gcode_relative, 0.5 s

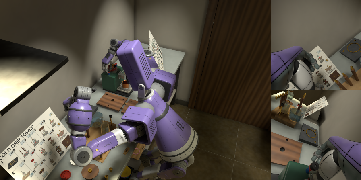R 566 -397 215, 1 0 -100, 31 95 0, 25, tips 15 27 124, 24 66 126, 6 66 125, -10 40 66. L 418 250 385, 0 0 -100, -99 15 0, 43, tips 15 -18 124, 24 -75 126, 6 -76 125, -10 -40 66. Base. Camera -247 980 1313, 30 -71 -64, -92 -39 1

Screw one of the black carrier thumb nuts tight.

T1 G91 G1 X-0.5 Y-1.7 Z-0.1 A0.0 B0.0 C0.0 S1.9
T1 M100 (thumb) 0.1 5.9 0.0
T1 M100 (index) 0.0 -5.9 0.0
T1 M100 (middle) 0.0 -6.3 0.0
T2 G91 G1 X0.0 Y0.0 Z0.0 A0.0 B0.0 C0.0 S42.1
